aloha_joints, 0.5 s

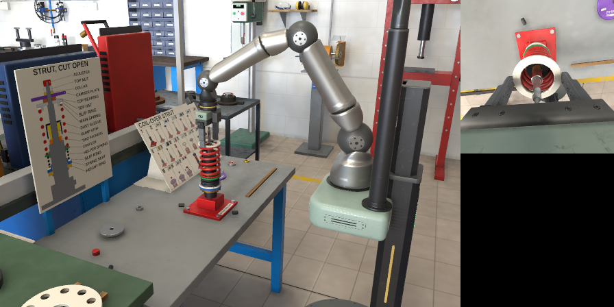R joints -16 25 -7 97 4 58 9, 550 95 1001, 0 0 -100, -2 -100 0, 84. Torso joints 502. Base. Camera -172 1387 1483, 41 -84 -34, -90 -44 -1
[-0.280, 0.434, -0.125, 1.694, 0.062, 1.020, 0.156, 0.77, 0.502, 0.000, 0.000, 0.000]

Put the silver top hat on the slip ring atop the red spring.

[-0.281, 0.408, -0.126, 1.664, 0.057, 1.074, 0.160, 0.87, 0.502, 0.000, 0.000, 0.000]
